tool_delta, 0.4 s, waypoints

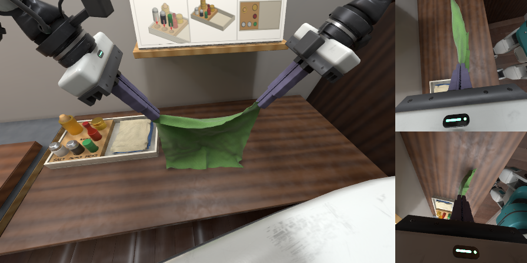R 175 235 311, -46 89 1, 16 9 -98, 2. L -110 235 266, 44 88 15, 15 10 -98, 2. Base. Head -19 49. Camera 1305, 0 75 66, 100 0 0

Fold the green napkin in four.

R514473529507502497498 L486473529507498503502 B500500500 E501500
